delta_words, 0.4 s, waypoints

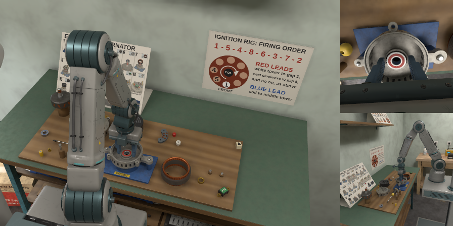R -117 999 890, 0 100 0, 97 0 -25, 48. Base. Camera 1087, 3 67 74, 100 -4 0

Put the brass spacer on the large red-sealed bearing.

R right 18 up 26 near 5 tipaway 0 B500500500
